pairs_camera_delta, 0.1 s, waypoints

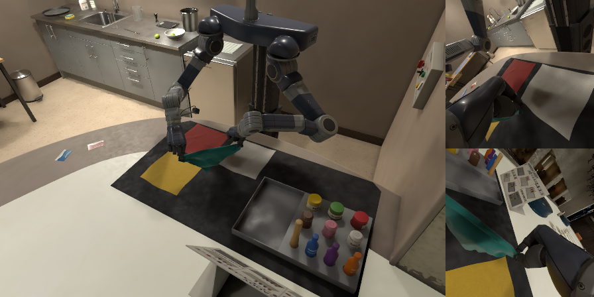R -180 34 1199, -5 84 54, 30 52 -80, 0, tips 14 39 125, 17 53 126, 7 45 63, -10 43 56, -22 41 51. L 76 -16 1241, 4 73 68, 49 58 -65, 0, tips 7 -51 122, 19 -37 120, 6 -46 63, -10 -43 56, -22 -42 51. Base. Camera 989, -4 -74 -67

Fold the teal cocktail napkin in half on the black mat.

R: position x=-6 y=-5 z=+10 rotation rx=+3.2 ry=+1.8 rz=-0.8 thumb thumb_x=+3 thumb_y=+25 thumb_z=-11 index index_x=+4 index_y=-24 index_z=-11 middle middle_x=+0 middle_y=+0 middle_z=+0 ring ring_x=+0 ring_y=+0 ring_z=+0 little little_x=+1 little_y=+0 little_z=+0 | L: position x=-5 y=-6 z=+11 rotation rx=-0.4 ry=-0.3 rz=-0.2 thumb thumb_x=+10 thumb_y=-16 thumb_z=-6 index index_x=+1 index_y=+9 index_z=-6 middle middle_x=+0 middle_y=+1 middle_z=+0 ring ring_x=+0 ring_y=+0 ring_z=+0 little little_x=+0 little_y=+0 little_z=+0 | base forward=+0 left=+0 turn_left=+0.0
